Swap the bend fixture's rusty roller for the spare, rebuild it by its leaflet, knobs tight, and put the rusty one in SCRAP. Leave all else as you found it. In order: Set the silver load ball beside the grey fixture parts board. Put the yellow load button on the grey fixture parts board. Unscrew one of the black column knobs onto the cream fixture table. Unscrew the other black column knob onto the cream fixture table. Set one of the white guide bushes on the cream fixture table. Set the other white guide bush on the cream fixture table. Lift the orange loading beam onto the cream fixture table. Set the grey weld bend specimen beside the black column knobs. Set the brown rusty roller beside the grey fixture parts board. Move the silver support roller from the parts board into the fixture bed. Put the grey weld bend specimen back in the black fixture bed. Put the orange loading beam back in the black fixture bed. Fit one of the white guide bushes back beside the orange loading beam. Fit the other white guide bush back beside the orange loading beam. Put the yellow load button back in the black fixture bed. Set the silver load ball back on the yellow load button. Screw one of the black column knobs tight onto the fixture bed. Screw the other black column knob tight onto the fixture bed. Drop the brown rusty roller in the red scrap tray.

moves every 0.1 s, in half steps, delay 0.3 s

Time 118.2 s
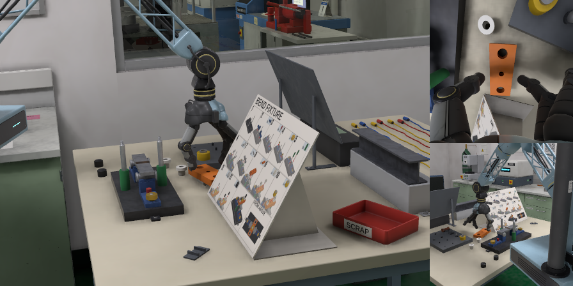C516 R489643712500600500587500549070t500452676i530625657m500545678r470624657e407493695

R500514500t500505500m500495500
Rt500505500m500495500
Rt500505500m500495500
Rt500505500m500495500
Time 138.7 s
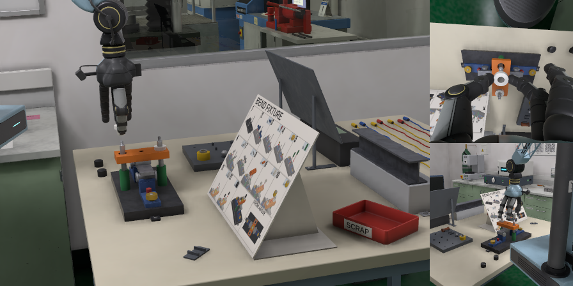C516 R434606686501600500475501597026t500473676i530596676m500523678r470595676e347460684

R502538499
R502540499
R500540500
R500538500t500506498m500491497
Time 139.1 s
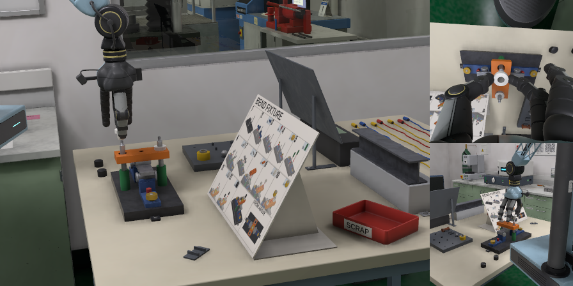C516 R434610686501600500475501597026t500473676i530595676m500523678r470595676e350461683

R499534498t500502499m500497499
R499528498t500499500m500501500
R500518500
Rt500498500
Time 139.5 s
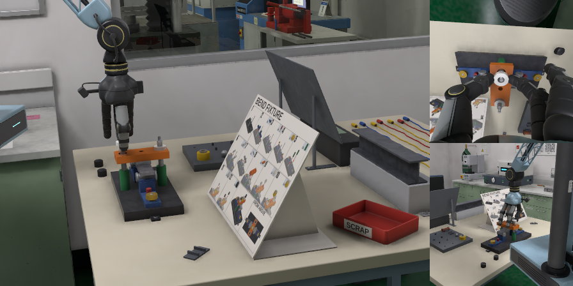C516 R435618686500600500475500597026t500474676i530595676m500523678r470595676e356463679

R500502500500500500500m500501500
Rt500496500m500503500
Rt500493500i500510495m500509500r500510495
Ri500519490m500511501r500519489
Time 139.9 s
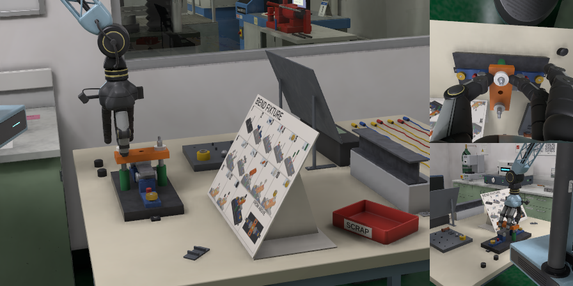C516 R435621686501600500475500597029t500472676i530595676m500524678r470595676e359464678

R500500500t500496500i500522486m500511501r500520488
Rm500509501r500518487
Ri500506495m500505501r500512492
Ri500506496m500499500r500508494
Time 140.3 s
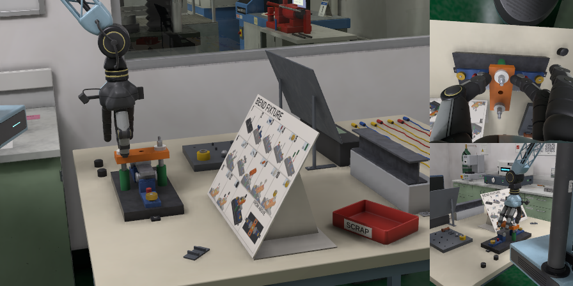C516 R435621686500600500475500597041t500466676i530609669m500530677r470607670e359465678

R499496498i500506495m500496500r500505496
R499480498
R500462500t500497500i500507494m500501500
R505454507m500502500r500501499
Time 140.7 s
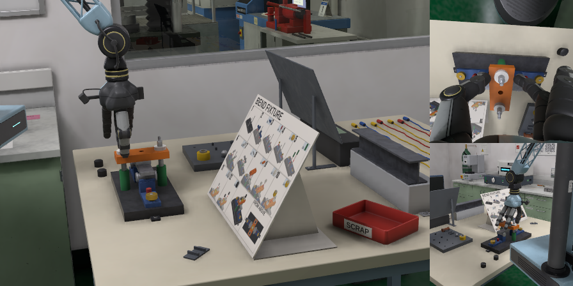C516 R435621686500600500475500597047t500465676i530617664m500536678r470623659e359465678

R511458516
R532476539
R553496565
R572516589
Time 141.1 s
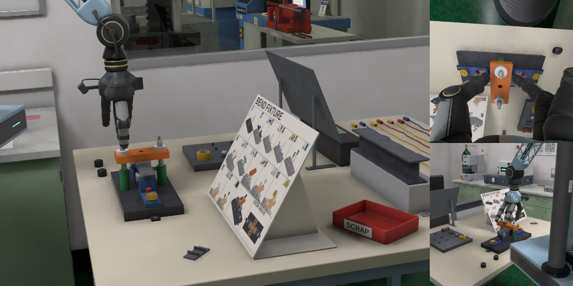C516 R435613687501600500475501597048t500463676i530624658m500535678r470624657e354462680

R578528601
R581536605
R581540602
R580542600
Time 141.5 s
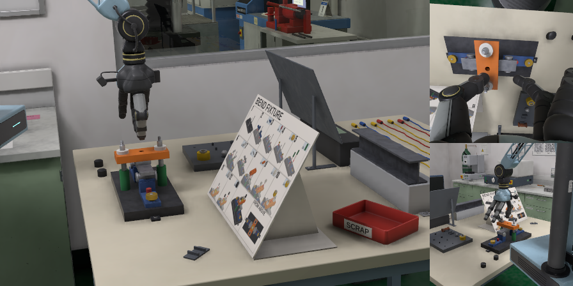C516 R447613701500600500475500597050t500463676i530624657m500535678r470624657e362465682

R578544601
R581546602
R580548600
R574548595
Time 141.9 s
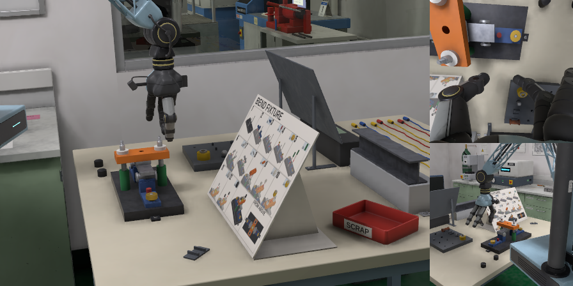C516 R463622723500600500475500597050t500463676i530624657m500536678r470624657e382475686

R566546583
R551538562
R532530539
R516516516
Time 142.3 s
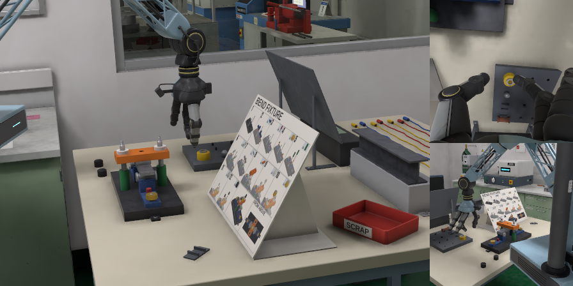C516 R479631743499600500475500597050t500463676i530624657m500536678r470624657e401488695

hold
hold
hold
R500512500
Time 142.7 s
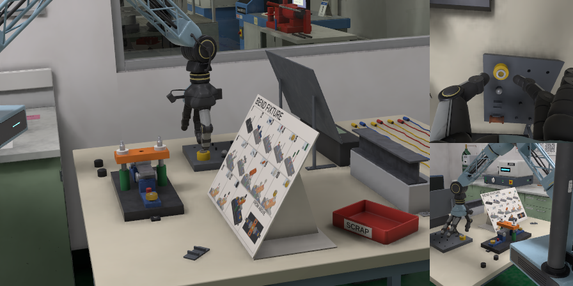C516 R485637751500600500475500597050t500463676i530624657m500536678r470624657e410496701

R500526500
R500536500
R498536501499498498500t500502500m500498500
R498530501t500505500m500495500
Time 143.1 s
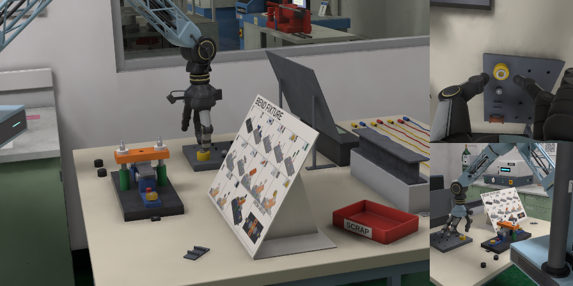C516 R485638751500600500475500597050t500463676i530624657m500536678r470624657e410496701

R500522500
R500512497t500505500m500495500
Rt500505500m500495500
Rt500505500m500495500
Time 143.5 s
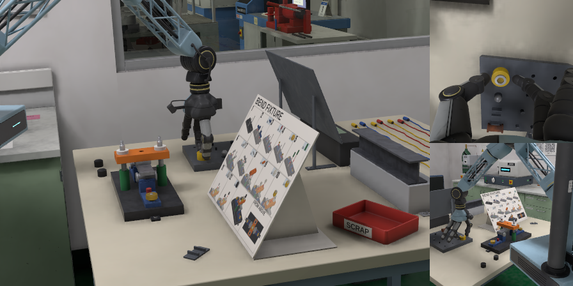C516 R485645751501600499474501597045t500465676i530624657m500533678r470624657e413499702

Rt500501500m500495500
Rt500506498i500499501m500490497r500498502
Rt500514496i500495504m500479493r500494505
R500500500t500520493i500492507m500471488r500493506
Ri500492506r500492506
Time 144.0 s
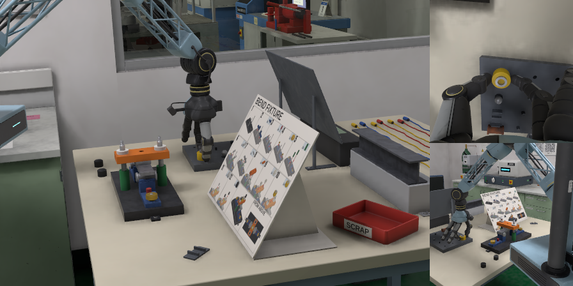C516 R485646751501600499474501597037t500469676i530624657m500529679r470624657e413500703

R500496500t500520493i500492506m500471488r500492506
R500484500i500492506m500471489r500492506
R500470500i500492505r500492505
R498456497i500492505r500492505
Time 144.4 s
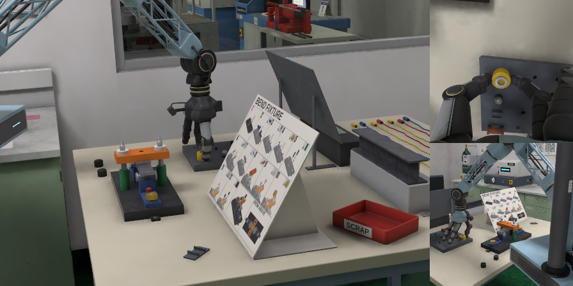C516 R485646751501600499474501597033t500470676i530618663m500527678r470618662e413500703

R493446490i500492505r500492505
R478432469i500492505r500492505
R465420446i500493504r500492505
R452418424i500496502r500493504
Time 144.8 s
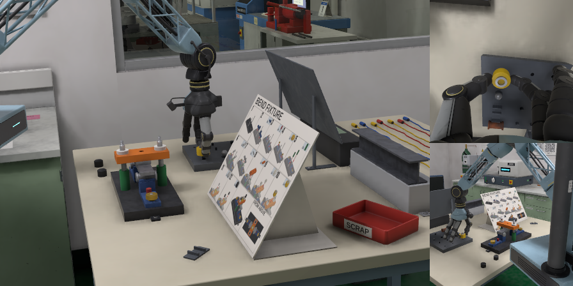C516 R485641751501600499474501597033t500470675i530608670m500527678r470608669e411497702

R444426410
R438436404i500498501
R437442400
R435450397
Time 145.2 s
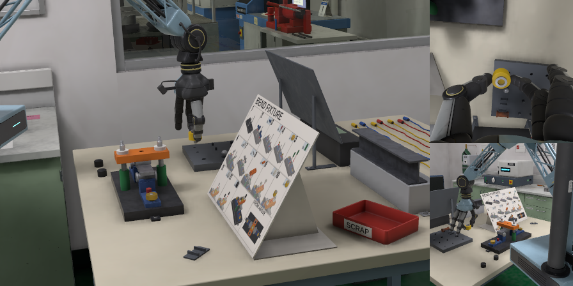C516 R479626740502600499474501597033t500470675i530600674m500527678r470599675e399486695

R434456395
R432464393
R432472393
R436490398500502503500
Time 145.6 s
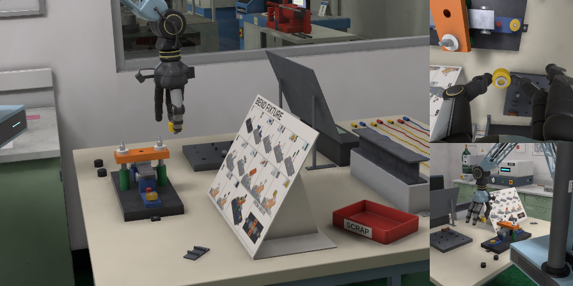C516 R466614720502600500474501596033t500470675i530598675m500527678r470597676e380473686

R441508409
R462524439
R481528469
R496520491
